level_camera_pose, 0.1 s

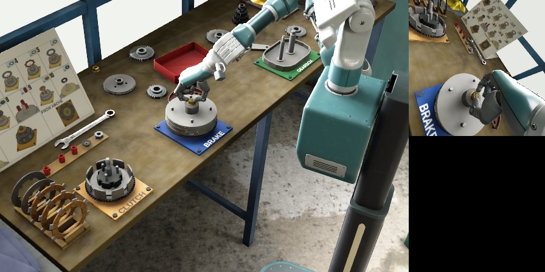R -3 1089 1373, 0 100 0, -100 0 8, 6, tips 18 32 106, 19 61 108, 6 44 70, -10 40 62, -21 39 56. Base. Camera 2044, 2 67 74, 100 -3 0
R499772593500600500400500508006t500500500i500500500m500500500r500500500l500500500 B500500500

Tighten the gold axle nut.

R499773593500600500415500552000t501510496i502488494m500500497r500500497l501500498
